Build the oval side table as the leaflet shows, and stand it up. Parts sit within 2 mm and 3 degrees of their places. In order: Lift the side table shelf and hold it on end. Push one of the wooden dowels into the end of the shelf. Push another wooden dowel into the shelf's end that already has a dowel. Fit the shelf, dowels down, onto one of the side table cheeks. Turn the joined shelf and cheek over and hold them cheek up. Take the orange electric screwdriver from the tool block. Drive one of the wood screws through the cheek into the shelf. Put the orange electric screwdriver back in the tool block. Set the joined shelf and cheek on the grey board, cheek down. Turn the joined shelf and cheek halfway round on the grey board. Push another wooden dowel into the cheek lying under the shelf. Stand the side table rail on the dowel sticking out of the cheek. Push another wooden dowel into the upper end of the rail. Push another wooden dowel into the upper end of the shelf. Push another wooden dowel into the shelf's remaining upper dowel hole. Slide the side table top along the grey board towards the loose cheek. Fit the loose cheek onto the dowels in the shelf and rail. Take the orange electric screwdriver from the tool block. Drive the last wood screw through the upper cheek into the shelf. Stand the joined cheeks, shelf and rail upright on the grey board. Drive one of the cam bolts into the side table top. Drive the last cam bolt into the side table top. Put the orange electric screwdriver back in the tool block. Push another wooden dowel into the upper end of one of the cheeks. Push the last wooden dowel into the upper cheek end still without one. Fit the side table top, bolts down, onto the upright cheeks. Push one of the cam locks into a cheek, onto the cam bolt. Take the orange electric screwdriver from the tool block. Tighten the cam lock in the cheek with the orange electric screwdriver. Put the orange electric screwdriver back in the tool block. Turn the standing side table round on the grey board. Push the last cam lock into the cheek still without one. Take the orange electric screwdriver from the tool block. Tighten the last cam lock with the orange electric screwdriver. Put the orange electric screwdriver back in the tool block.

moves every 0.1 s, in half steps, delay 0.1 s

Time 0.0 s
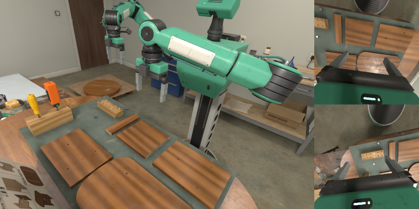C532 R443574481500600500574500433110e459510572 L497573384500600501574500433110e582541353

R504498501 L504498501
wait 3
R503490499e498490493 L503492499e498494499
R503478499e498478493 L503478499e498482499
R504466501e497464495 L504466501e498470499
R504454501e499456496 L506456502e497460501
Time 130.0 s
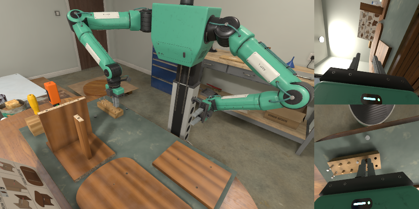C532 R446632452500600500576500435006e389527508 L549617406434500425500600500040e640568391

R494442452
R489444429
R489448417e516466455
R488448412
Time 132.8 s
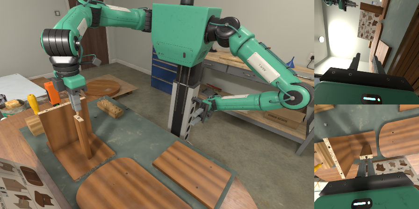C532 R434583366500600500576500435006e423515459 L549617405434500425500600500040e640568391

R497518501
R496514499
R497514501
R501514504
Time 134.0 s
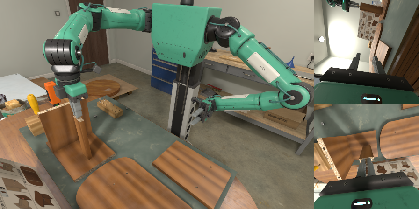C532 R434589366500600501576501435016e424518458 L549617405434500425500600500040e640568391

R501496503
R501484504
R498474506
R499470504
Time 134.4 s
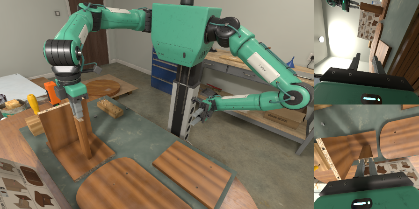C532 R434587366500600501576501435014e424517458 L549617405434500425500600500040e640568391

R499472504
R499484502
hold
hold
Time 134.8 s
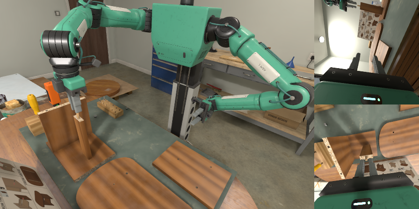C532 R434583366500600501576501435014e424515458 L549617405434500425500600500040e640568391

R501498504500500500486
hold
hold
R499498504
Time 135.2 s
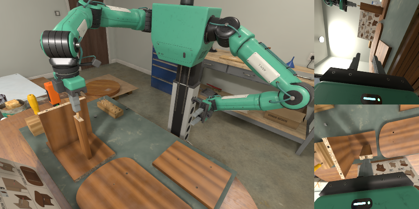C532 R434583366500600501576501435000e424515458 L549617405434500425500600500040e640568391

hold
R499506504
R499516504
R501522504
R501524504
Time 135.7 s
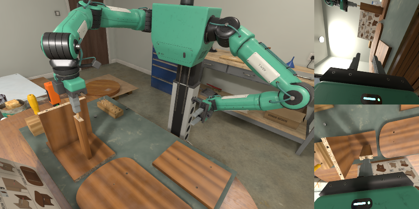C532 R434586366500600501576501435000e424517458 L549617405434500425500600500040e640568391

R501530504
R499536504
R499542504
R499544504
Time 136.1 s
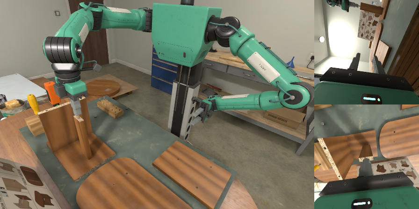C532 R434588366499600500576500435000e424519458 L550617406434500425500600500040e640568391

R499542504
hold
hold
hold
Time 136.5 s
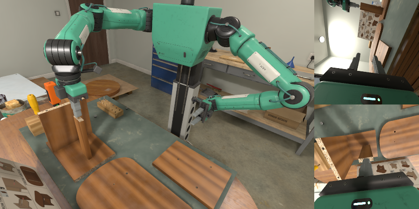C532 R434589366499600500576500435000e425519457 L550617406434500425500600500040e640568391

hold
R500540506
R500546506
R500546506
